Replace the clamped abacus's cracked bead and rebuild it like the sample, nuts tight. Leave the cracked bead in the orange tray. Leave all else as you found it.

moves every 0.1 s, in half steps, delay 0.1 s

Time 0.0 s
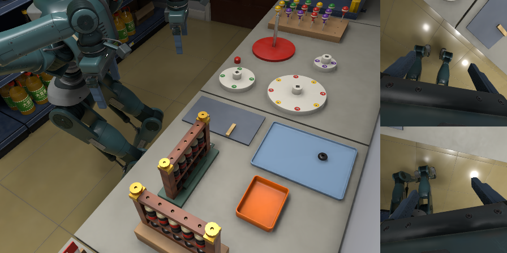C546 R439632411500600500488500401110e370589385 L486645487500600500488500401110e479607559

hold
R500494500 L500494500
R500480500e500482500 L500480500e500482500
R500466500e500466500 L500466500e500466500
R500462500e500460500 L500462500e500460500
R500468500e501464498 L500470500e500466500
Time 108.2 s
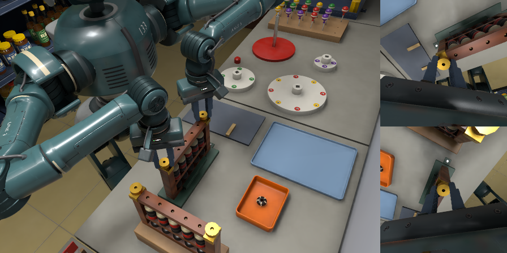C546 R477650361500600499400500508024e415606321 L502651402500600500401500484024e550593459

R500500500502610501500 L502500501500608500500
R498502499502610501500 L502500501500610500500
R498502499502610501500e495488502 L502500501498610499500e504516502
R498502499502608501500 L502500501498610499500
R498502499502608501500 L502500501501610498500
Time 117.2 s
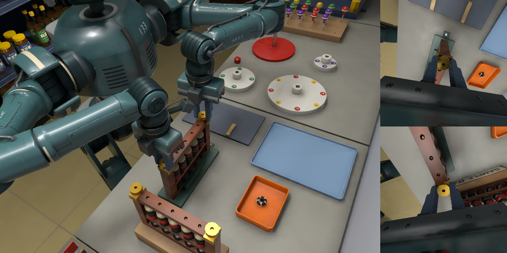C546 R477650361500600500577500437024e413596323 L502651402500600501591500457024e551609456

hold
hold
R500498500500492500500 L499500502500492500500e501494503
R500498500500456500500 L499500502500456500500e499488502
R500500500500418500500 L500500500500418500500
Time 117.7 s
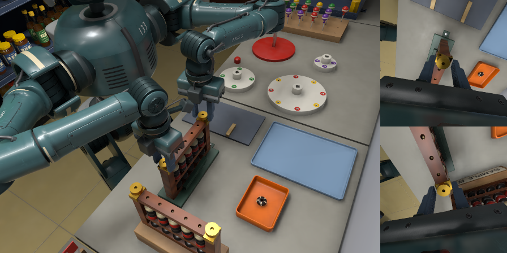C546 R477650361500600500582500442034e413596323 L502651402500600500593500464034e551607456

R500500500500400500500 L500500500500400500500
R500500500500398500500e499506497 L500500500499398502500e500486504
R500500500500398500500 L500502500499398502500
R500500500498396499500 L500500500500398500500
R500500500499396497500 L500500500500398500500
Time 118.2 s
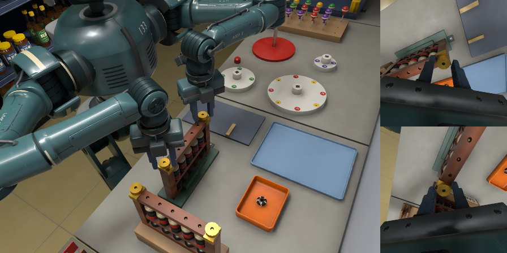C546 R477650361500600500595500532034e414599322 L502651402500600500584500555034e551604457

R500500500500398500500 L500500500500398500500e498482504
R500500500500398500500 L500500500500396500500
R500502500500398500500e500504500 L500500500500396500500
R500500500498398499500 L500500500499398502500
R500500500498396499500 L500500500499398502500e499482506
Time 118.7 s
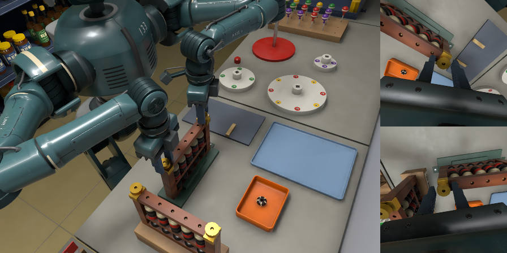C546 R477651361500600500526500597034e414602322 L502651402500600500501500600034e551600458

R500500500500396500500 L500500500500398500500
R500500500500398500500 L500500500500396500500
R500502500500398500500 L500502500500398500500
R500500500500398500500 L500502500500398500500e497482503
R500500500500398500500 L500500500499398502500
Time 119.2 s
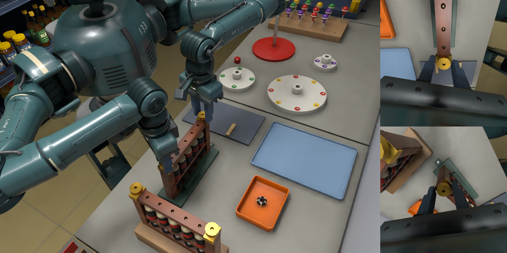C546 R477651361500600500434500575034e414605321 L502651402501600500417501556034e550596458

R500500500498398499500 L500498500499398502500
R500500500498396499500e500502500 L500500500500396500500
R500500500500404500500 L500500500500404500500e495478502
R500500500500442500500 L500500500500442500500
R500502500500480500500 L500500500500480500500
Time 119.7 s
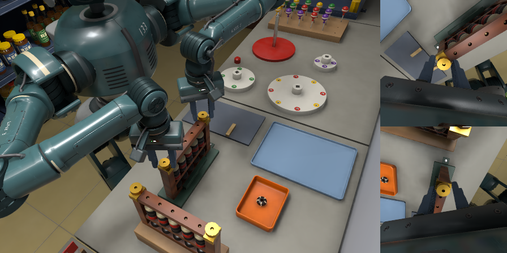C546 R477650361500600500400500493034e415606321 L502651401501600500405500469034e549591459

hold
hold
R500498500500500500478 L500500500500500500478
hold
R500500500
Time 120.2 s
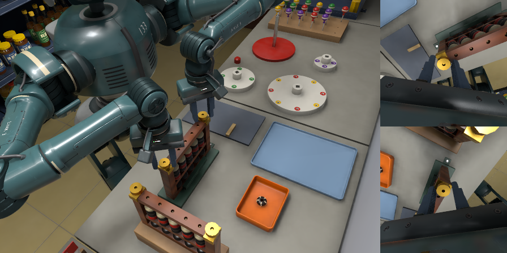C546 R477651361500600500401500489026e415607321 L502651402501600500406501465028e549591459

hold
R500500500500508500500 L500500500500508500500
R500500500500542500500 L500500500500542500500
R500500500500580500500 L500500500500578500500
R500500500502596501500 L502500501500594500500
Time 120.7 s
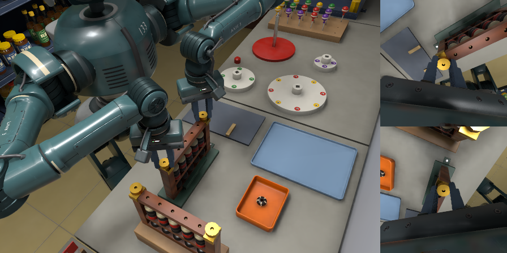C546 R477651361500600500401500512024e415606321 L502651401500600500401500487024e550593459

R500500500502598501500 L502500501500598500500e503512499
R500500500502598501500 L502500501501598498500
R500500500502598501500 L502500501501598498500
R500500500502600501500 L502500501501598498500
R500500500502600501500e496488500 L502500501501596498500
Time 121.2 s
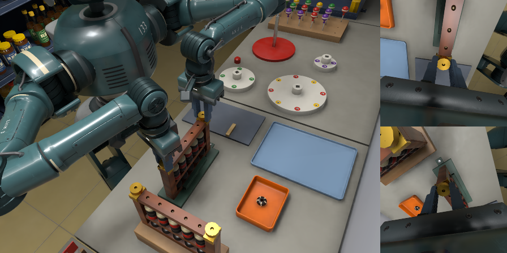C546 R477651361500600500451500587024e414605321 L502651402500600500430500572024e551598458

R500500500502598501500 L502500501501596498500
R500500500502598501500 L502500501501598498500e501508498
R500502500502598501500 L503500499501598498500
R500502500502600501500e496490500 L503500499499598497500
R500502500502600501500 L503500499499598497500
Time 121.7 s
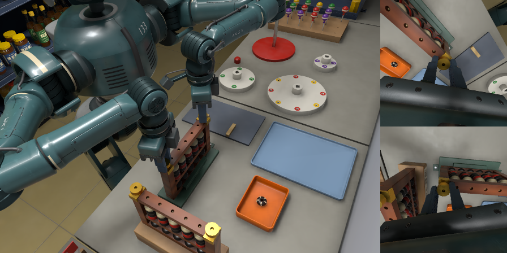C546 R477651361500600499541501591024e414601322 L502651402499600500515500599024e551602458

R500502500503598499500 L503500499499598497500
R500502500503598499500 L503500499499598497500e501508498
R500502500503596499500 L503500499499594497500
R500502500503578499500e495488502 L503500499498576499500
R500500500502560501500 L501500498498560499500
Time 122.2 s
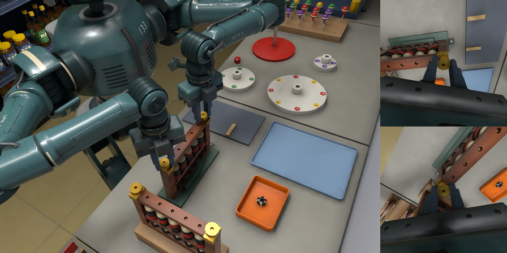C546 R477651361500600499599500517024e414599322 L502652402499600500590500544024e552605457

R500500500502552501500 L501500498498552499500
R500500500500550500500 L501500498498550499500
R500500500500550500500 L501500498498550499500e500502500
R500500500500546500500 L501500498498546499500
R500500500500530500500 L501500498500530500500
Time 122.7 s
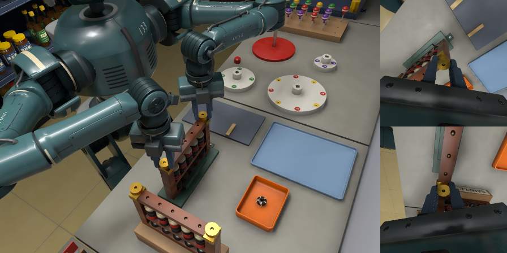C546 R477651361500600499596500471024e413597323 L502652402500600500600500499024e552607457

hold
hold
R500500500500502500518 L501498498498502499518
hold
R500498500 L500498500
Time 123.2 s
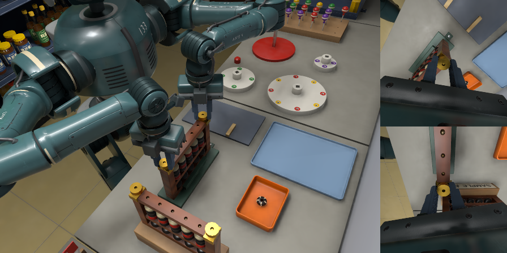C546 R477651361500600500594500466038e413597323 L502651402500600500600500494037e552607457

R500496500 L500496500
R500486500 L500486500
R498472499 L499472502
R496448494 L503450508
R493432486 L507434514
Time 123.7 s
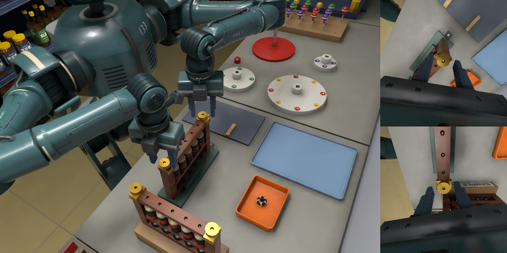C546 R477646361500600499594500466042e412595323 L502647402500600500600500494042e551604457

R490446482 L510444518e499464517
R490468482 L510468518e501468522
R492486488 L508486510e500480515
hold
hold
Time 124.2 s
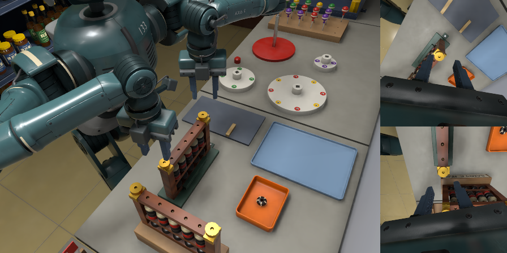C546 R474635357500600500594500466042e409592323 L504636405500600499600500494042e551597461

hold
hold
hold
hold
hold
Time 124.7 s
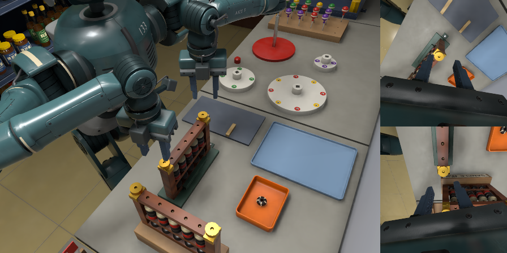C546 R474635357500600500594500466042e409592323 L504636405500600500600500494042e551597461

hold
hold
hold
hold
hold
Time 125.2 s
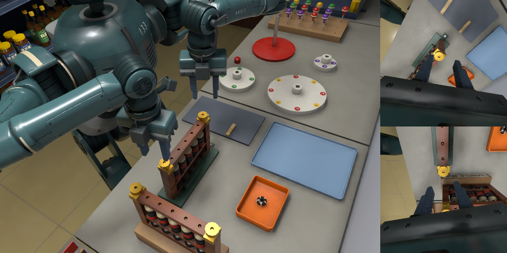C546 R474635357500600500594500466042e409592323 L504636405500600500600500494042e551597461

done
